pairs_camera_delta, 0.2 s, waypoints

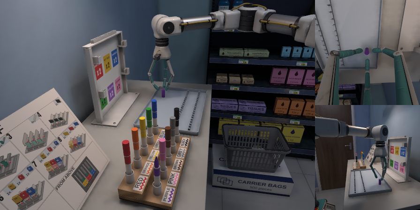R 25 -87 1094, 3 89 46, -69 -32 65, 36, tips 0 -24 199, 21 12 199, -22 12 199. Base. Camera 487, -3 -89 -46

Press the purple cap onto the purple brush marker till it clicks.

position x=+1 y=+18 z=+10 rotation rx=+0.2 ry=-0.1 rz=-0.1 grip=-18 thumb thumb_x=+0 thumb_y=+6 thumb_z=+0 index index_x=-6 index_y=-4 index_z=+0 middle middle_x=+6 middle_y=-4 middle_z=+0 | base forward=+0 left=+0 turn_left=+0.0
